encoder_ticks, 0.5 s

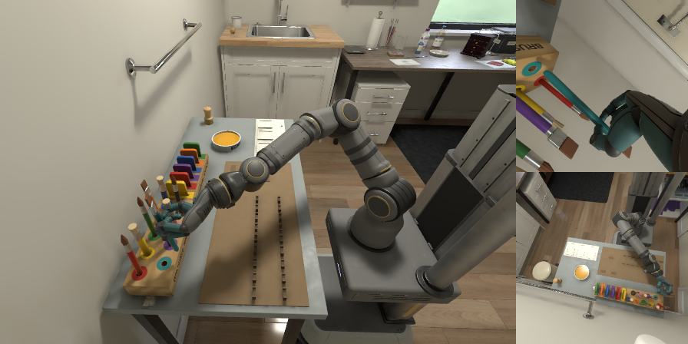R joints 53 50 89 103 13 -10 -147, 624 178 192, 99 1 -11, 0 100 2, 2, tips 14 28 90, 15 47 92, 6 37 53. Torso joints 328. Base. Camera 424 461 577, 1 -75 -66, -100 -2 1
2646,2612,3058,3221,2192,1930,373,2,14,28,90,15,47,92,6,37,53,328,0,0,2048

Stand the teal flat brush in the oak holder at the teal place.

2565,2701,3016,3179,2045,1878,397,0,16,33,88,17,41,88,6,37,53,329,0,0,2048
